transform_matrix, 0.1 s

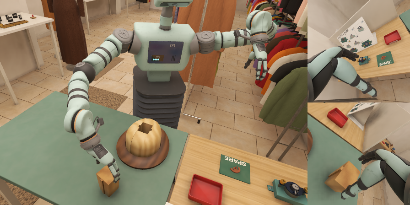R 657 -297 127, 0 0 -100, 73 69 0, 81, tips 12 -10 103, 18 88 104, 3 88 105. L 422 297 379, 0 0 -100, -100 0 0, 81, tips 13 10 103, 18 -89 104, 3 -90 105. Base. Camera 1056 -240 721, -78 16 -60, 15 99 8
right matrix: -0.686 0.727 -0.002 0.657 0.727 0.686 0.000 -0.297 0.001 -0.001 -1.000 0.127; gripper: 0.081; thumb: 0.012 -0.010 0.103; index: 0.018 0.088 0.104; middle: 0.003 0.088 0.105
left matrix: 0.001 -1.000 0.000 0.422 -1.000 -0.001 0.002 0.297 -0.002 0.000 -1.000 0.379; gripper: 0.081; thumb: 0.013 0.010 0.103; index: 0.018 -0.089 0.104; middle: 0.003 -0.090 0.105
base: 0.000 0.000 0.000

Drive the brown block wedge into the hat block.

right matrix: -0.686 0.727 -0.001 0.658 0.727 0.686 -0.002 -0.298 -0.001 -0.002 -1.000 0.116; gripper: 0.074; thumb: 0.012 -0.002 0.104; index: 0.018 0.081 0.105; middle: 0.004 0.084 0.105
left matrix: 0.001 -1.000 0.000 0.422 -1.000 -0.001 0.001 0.298 -0.001 0.000 -1.000 0.379
